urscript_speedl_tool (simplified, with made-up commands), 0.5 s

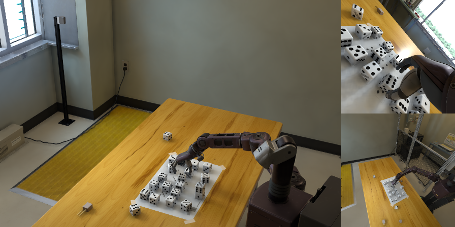R 83 1199 1676, 1 100 0, -98 1 20, 57, tips 13 4 104, 20 74 105, 5 74 105, -8 34 55, -18 32 50. Base. Camera 1261, 1 47 88, 100 -2 0

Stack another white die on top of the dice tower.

speedl(in_tool([-0.002, 0.003, 0.039, -0.02, 0.00, 0.00]), a=5)
rq_move(106)
set_thumb([0.000, 0.011, 0.000])
set_index([0.000, -0.009, 0.000])
set_middle([0.000, -0.010, -0.002])
set_ring([0.000, 0.000, 0.000])
set_little([0.000, 0.000, 0.000])
set_base([0.000, 0.000, 0.000])
